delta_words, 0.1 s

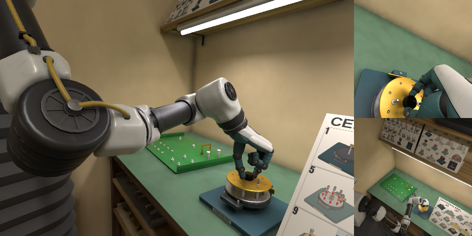R 193 229 473, 0 100 0, 99 0 16, 8, tips 13 31 124, 16 64 125, 7 44 67, -10 40 59, -21 39 53. Base. Camera 323, 1 19 98, 100 -4 0

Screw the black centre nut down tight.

R right 0 cw 5 close 8t505528488i505471487m500500498r500501499l500501499 B500500500
